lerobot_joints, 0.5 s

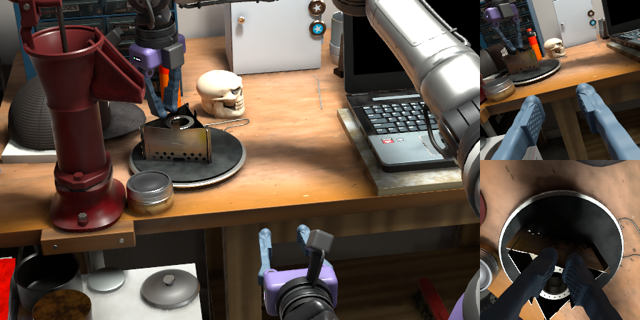R joints -30 114 18 70 -67 85 -142, 442 -644 103, -2 -3 -100, -75 -66 3, 8. L joints 89 -8 -117 99 123 32 -34, 298 -290 63, 0 -100 0, -100 0 0, 35. Torso joints 147. Camera 450 561 701, -10 -86 -51, -99 13 -3
{"right_j1.pos": -29.9, "right_j2.pos": 113.9, "right_j3.pos": 17.9, "right_j4.pos": 70.3, "right_j5.pos": -67.5, "right_j6.pos": 85.2, "right_j7.pos": -141.9, "right_grip.pos": 8, "left_j1.pos": 89.0, "left_j2.pos": -8.3, "left_j3.pos": -117.3, "left_j4.pos": 99.5, "left_j5.pos": 122.6, "left_j6.pos": 32.4, "left_j7.pos": -33.7, "left_grip.pos": 35, "t1.pos": 146.5}

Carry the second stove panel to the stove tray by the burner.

{"right_j1.pos": -27.7, "right_j2.pos": 112.4, "right_j3.pos": 17.4, "right_j4.pos": 72.7, "right_j5.pos": -69.2, "right_j6.pos": 85.5, "right_j7.pos": -147.2, "right_grip.pos": 0, "left_j1.pos": 89.0, "left_j2.pos": -8.3, "left_j3.pos": -117.3, "left_j4.pos": 99.5, "left_j5.pos": 122.6, "left_j6.pos": 32.4, "left_j7.pos": -33.7, "left_grip.pos": 35, "t1.pos": 146.4}
